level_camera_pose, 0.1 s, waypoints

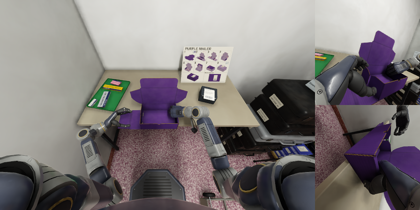R 131 629 420, 12 76 63, -99 15 2, 4, tips 16 42 122, 20 61 123, 4 60 124, -12 60 120, -27 64 109. L -176 561 334, 91 39 13, -6 43 -90, 69, tips 15 -5 124, 21 -89 125, 4 -89 125, -12 -89 121, -27 -88 109. Base. Head 0 52. Camera 1460, 0 79 62, 100 0 0
R533657355512576563401515502004t500500500i500500500m500500500r500500500l500500500 L456640333591539513494543410069t500500500i500500500m500500500r500500500l500500500 B500500500 E500500

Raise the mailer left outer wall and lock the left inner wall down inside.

R532660355513577562401516501000t503525487i500490497m500493498r500499500 L450644329578555529492555417070t500499500i500501500l499497499 B499500500 E505497
